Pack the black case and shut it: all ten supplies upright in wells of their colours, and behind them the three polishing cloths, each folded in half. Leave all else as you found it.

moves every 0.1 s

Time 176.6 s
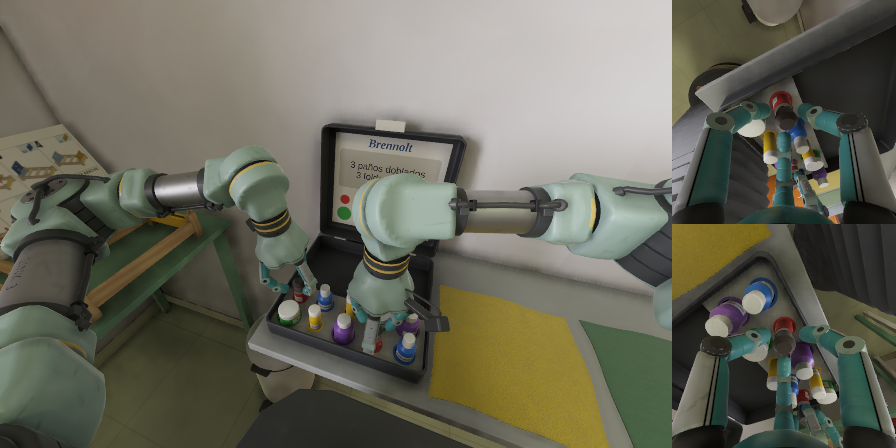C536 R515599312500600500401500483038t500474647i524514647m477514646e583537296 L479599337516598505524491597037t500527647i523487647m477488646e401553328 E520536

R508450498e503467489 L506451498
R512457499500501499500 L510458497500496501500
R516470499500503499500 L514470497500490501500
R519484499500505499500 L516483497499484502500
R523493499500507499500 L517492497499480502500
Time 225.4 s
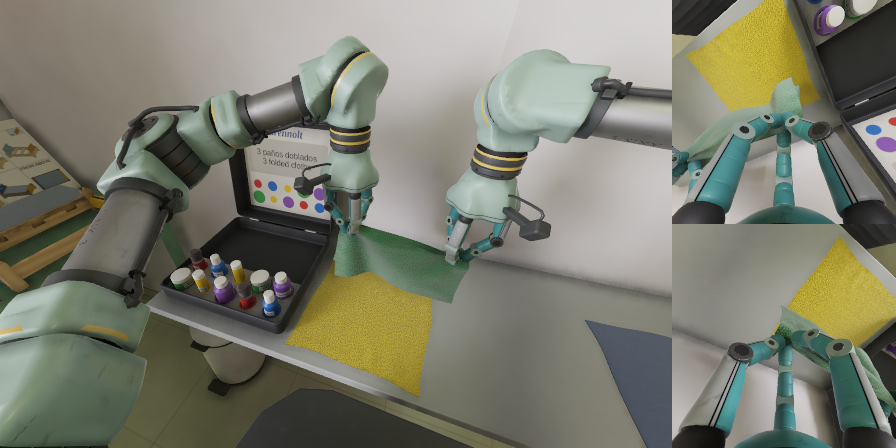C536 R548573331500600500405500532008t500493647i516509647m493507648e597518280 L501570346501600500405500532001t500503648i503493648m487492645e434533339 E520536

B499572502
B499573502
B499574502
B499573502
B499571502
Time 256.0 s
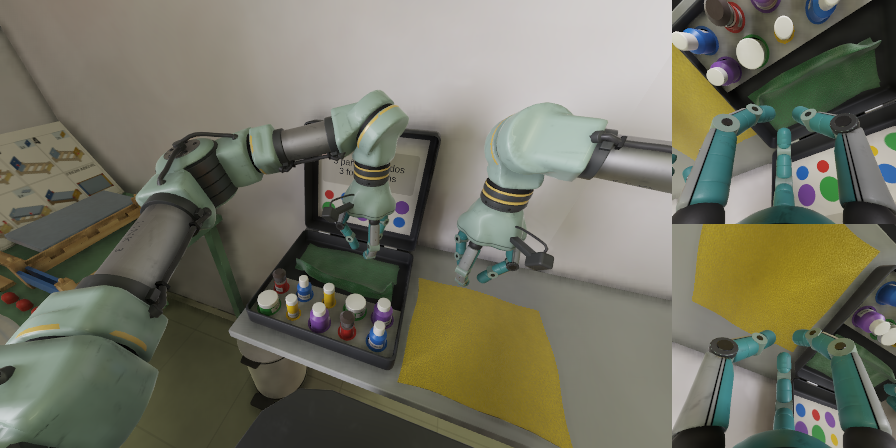C536 R564586332501600500406501534024t500480646i517510647m483510647e609528282 L518586351500600500406500534023t500519646i517490646m483490647e447543343 E520536

B500432500
B500435500
B500441500
B500449500
B499458500
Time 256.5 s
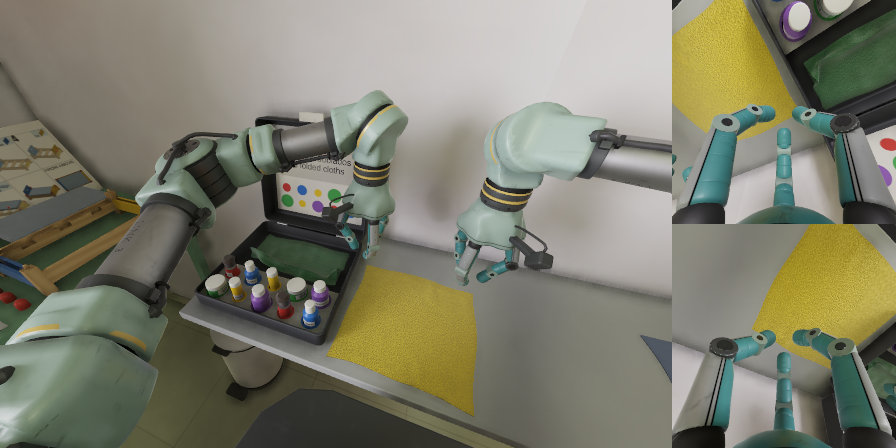C537 R562593329500600500406500534024t500480646i517510647m483510647e608534279 L516593348499600500406499534023t500519646i517490646m483490647e446550340 E520536

B499469500
B500482500
hold
hold
hold
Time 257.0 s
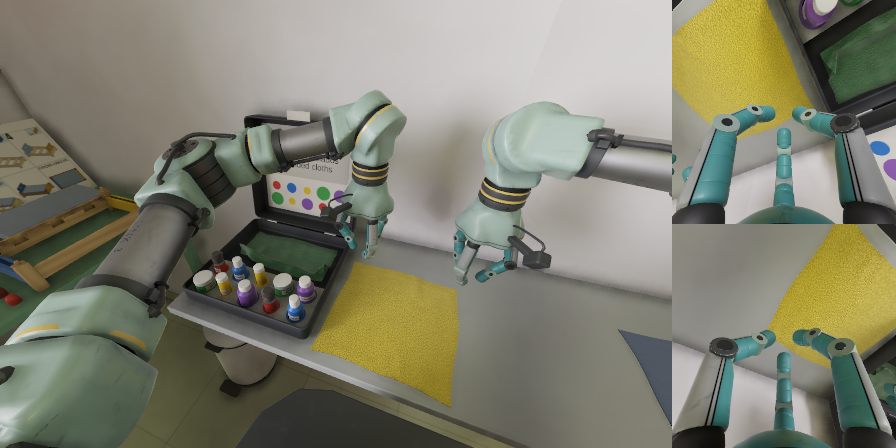C536 R558585332501600500406501534024t500480646i517510647m483510647e606527280 L512586350500600500406500534023t500519646i517490646m483490647e444542341 E520536

hold
hold
hold
hold
hold
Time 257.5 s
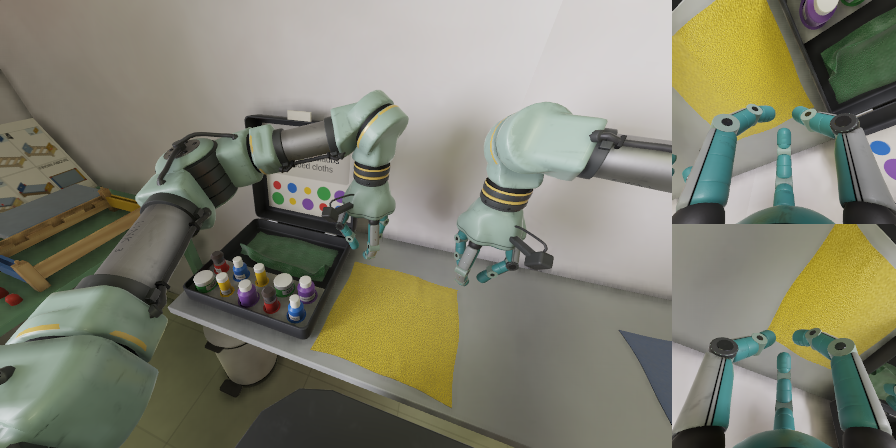C536 R559585331500600500406500534024t500480646i517510647m483510647e607527280 L513585350500600500406500534023t500519646i517490646m483490647e445542341 E520536

hold
R499500498t500493500i506503500m494503500 L499499498t500507500i506497500m494496500
R499501497t500485500i513508500m487508500 Lt500516500i513492500m486492500
R498504496t500478500i519511500m481511500 L498500496t500523500i519489500m480489500
R497507494500501499500t500481500i517510500m483510500 L497500495501501501500t500519500i517490500m483490500
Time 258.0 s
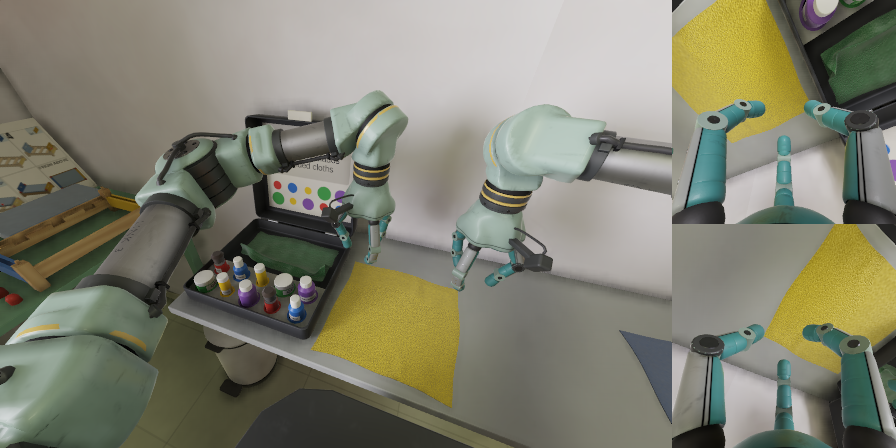C536 R559591331500600500406500534058t500462647i532518647m469518647e608532280 L513590350500600500406500534058t500538646i532482647m468482647e446547342 E520536

R496511492499501498500 L495501493
R495514491 L494501492501501502500
R494517489499501498500 L494502491501501502500
R493520488499501498500 L493502490501501503500
R493521487499501497500 L493502490
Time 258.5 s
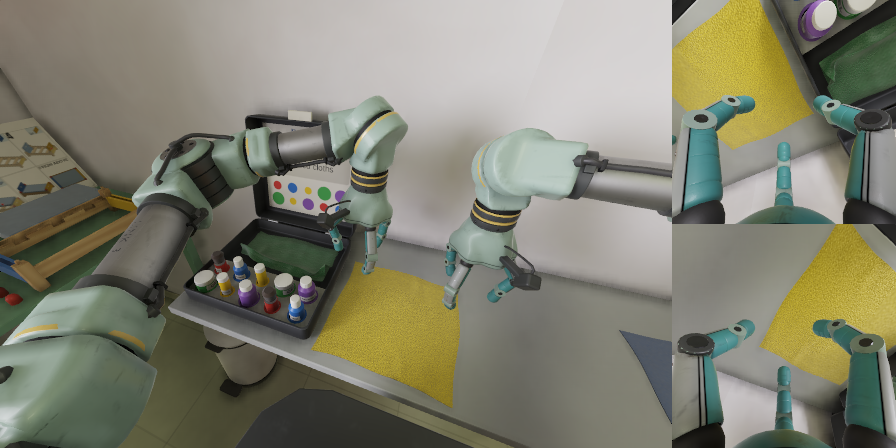C536 R557597328503600499407503536074t500455647i539522647m461522647e608534281 L511591347497600501407497536074t500545646i539477646m461477647e445547341 E520536

R493522487499501497500 L493502490501501503500
R493522486499501497500 L493503489501502503500
R493522487499502497500 L493503489501502503500
R493522487 L492503488501502503500
R494523489499501498500 L492503488
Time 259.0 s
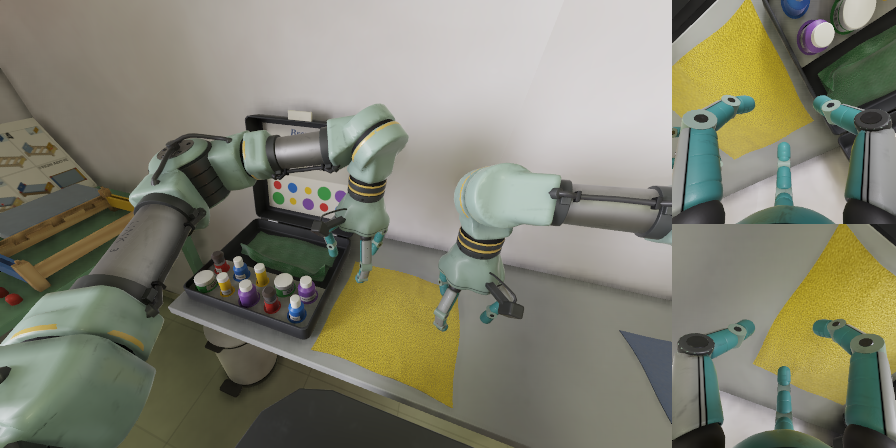C536 R555606323507600497408508537074t500455647i539523647m461523647e607537283 L508593343493600503408493538074t500545646i539477646m461477647e444547341 E520536

R495522490 L493503489
R496521493 L495503491
R498518495 L496503493
R499515497 L498502495
R499510498 L499501496
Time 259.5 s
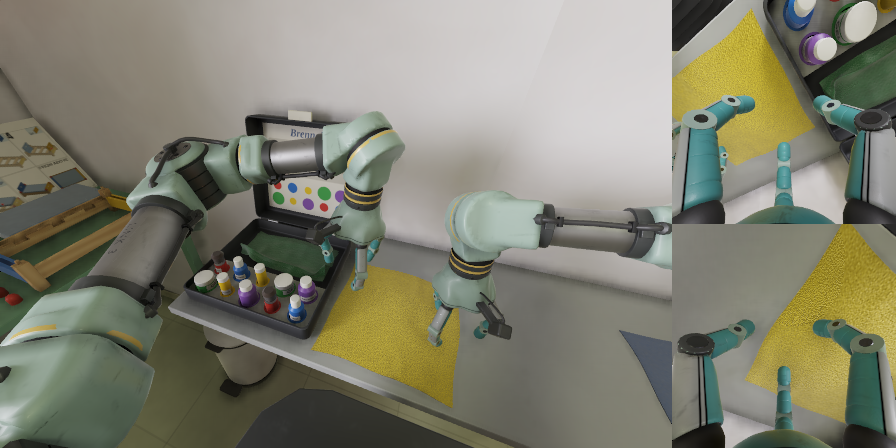C536 R554614321508600496408509537074t500455647i539523647m461523647e607542285 L507594341493600503408492538074t500545646i539477646m461477647e442548341 E520536

R500507498 L499500497
hold
hold
hold
L500499499
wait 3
R500500499
R500501499500501499500 L500500498
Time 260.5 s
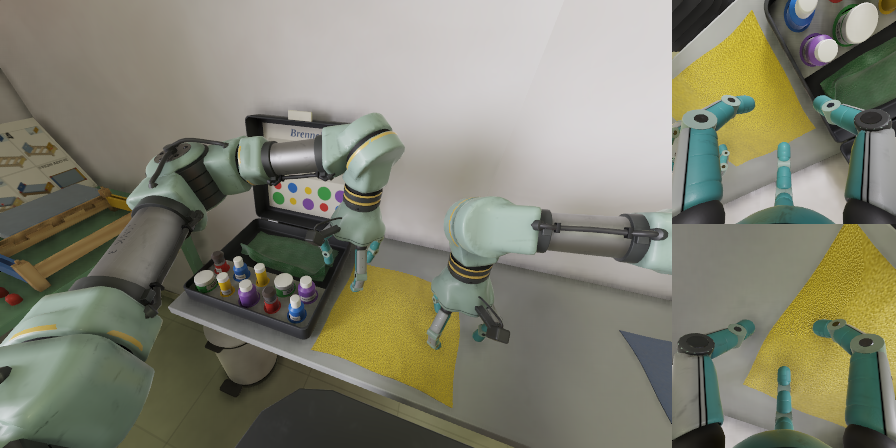C536 R554616321508600496408509537074t500455647i539523647m461523647e607543285 L506594340493600503408492538074t500545646i539477646m461477647e442548341 E520536

R500503499 L501501498501500501500
R500505499 L501502498
R501506498 L502503498
R503506497 L503504498
R506504496 L504506498
